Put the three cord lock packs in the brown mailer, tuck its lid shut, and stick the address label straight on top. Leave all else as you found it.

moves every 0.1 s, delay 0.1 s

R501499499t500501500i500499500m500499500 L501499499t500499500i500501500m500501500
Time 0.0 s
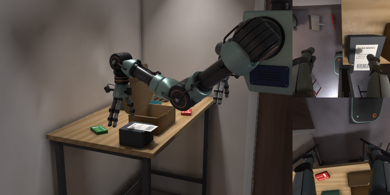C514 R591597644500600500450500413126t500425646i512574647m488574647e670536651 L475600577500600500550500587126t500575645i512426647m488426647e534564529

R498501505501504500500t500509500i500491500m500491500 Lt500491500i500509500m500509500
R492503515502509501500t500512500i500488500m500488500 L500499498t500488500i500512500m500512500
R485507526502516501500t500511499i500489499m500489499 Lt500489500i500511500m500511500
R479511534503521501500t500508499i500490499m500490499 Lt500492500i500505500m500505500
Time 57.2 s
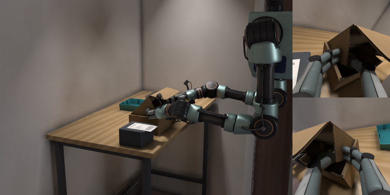C514 R527606669403524491498527596010t500485646i512511646m488513648e655596640 L504606622447524582577473558010t500515646i512489646m488486648e608596544

R519490502t500480500i500523501m500526498 L510491484t500520499i500477500m500477498
R523487507t500476500i500528500m500526499 L509487478t500524500i500474500m500474499
R521485513500499500500t500480500i500521500m500519500 L503484475t500520500i500480500m500480500
R516481521501497499500 L493481474499504501500m500489500
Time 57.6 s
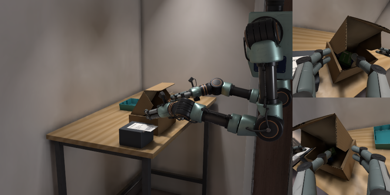C514 R534602671403524491497527596060t500462646i512538647m488540646e662595644 L507602615448524582577473557060t500538646i512462646m488461646e610596536

R511478525501493499500 L487479475498508501500
R503477519502485498500 L488479485497515500500m500499500
R497477512504479496500 L491479496495521500500t500501500
R491478507504476495500 L491479504494524501500
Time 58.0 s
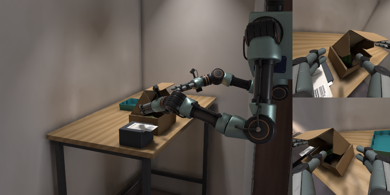C514 R538593679407527475482525595075t500454646i512546646m488546646e668591670 L503593607462527589586475544075t500547646i512454646m488454646e595592516

R487475505504474495500 L489475508494526501500
R483471504505473496500 L485471511493527500500
R480471504505475496500 L482469513493525500500
R481473503504478496500 L484471513495522501500
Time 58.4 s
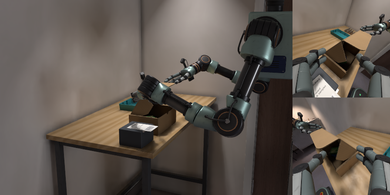C514 R531582681425536444448521583075t500453646i512546646m488546646e651586689 L498582611498536593597479510076t500547646i512454646m488454646e570588520

R486477502503482496500 L489477510496517501500
R494486500502490498500 L496486505497509500500
L501494501499503500500
R502498498500500500500
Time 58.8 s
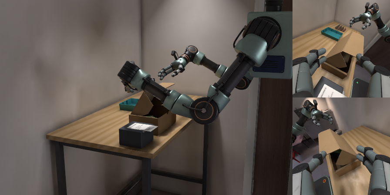C514 R526575682440541431432521571075t500453646i512546646m488546646e629581693 L493575615517541590597479491076t500547646i512454646m488454646e552581534

hold
R500500500
hold
R500500500 L500500500
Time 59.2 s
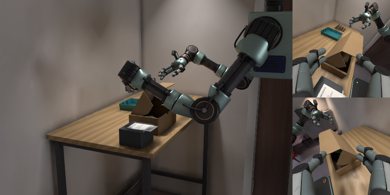C514 R526575681440541431433521571075t500453646i512546646m488546646e629581693 L494575614517541590597479491076t500547646i512454646m488454646e552581534

R501500500 L500500500
hold
hold
R495503490498501498500 L505502510499499497500
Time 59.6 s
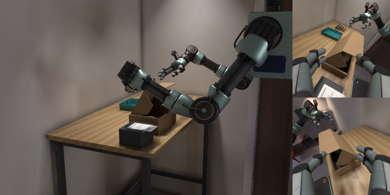C514 R526575682440541431433521571075t500453646i512546646m488546646e629581693 L493575615517541590597479491076t500547646i512454646m488454646e552581534

R488506480496503496500 L509506521499497494500
R485508475495503494500 L511508527499496493500
R487509476496503495500 L511509525499497494500
R495513481500500500500 L512513515500500500500
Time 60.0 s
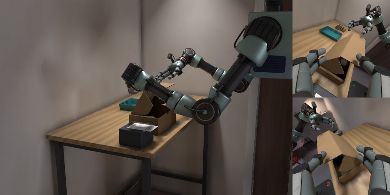C514 R521578673441541431437529572075t500453646i512546646m488546646e624584686 L497578624517541590596471495076t500547646i512454646m488454646e555583541

R503516488505497505500 L511517505501503507500
R505517493509494510500 L509517500502506513500
R504517495511493512500 L506518500503507516500
R501518497510493511500 L503518501503507515500
